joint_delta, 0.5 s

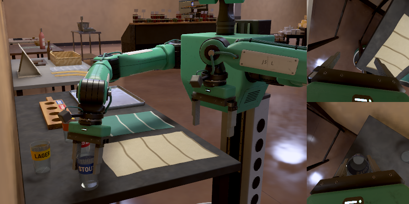R joints 88 0 -89 56 -100 76 -149, 750 87 928, 24 12 -96, 43 -90 -1, 57. L joints 100 63 -86 125 101 -98 63, 456 281 1030, 0 0 -100, 0 -100 0, 110. Torso joints 591. Base. Camera 1111 812 1330, -62 -74 -27, -77 64 -1

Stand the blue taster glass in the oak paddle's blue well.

R571523533524543569495494 L500499500500500500501500 B500500500
